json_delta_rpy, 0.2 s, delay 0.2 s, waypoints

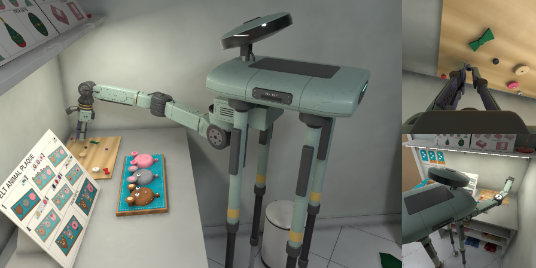R 950 131 50, 14 22 -97, -84 54 0, 13. Base. Camera -307 1060 752, 47 -77 -43, -85 -52 1

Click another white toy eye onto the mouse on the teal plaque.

{"arm": {"position": {"x": -27.5, "y": 6.6, "z": 40.0}, "rotation": {"roll": 0.0, "pitch": -0.1, "yaw": 16.5}, "grip": 0.06}, "base": {"forward": -0.4, "left": 0.0, "turn_left": 0.0}}
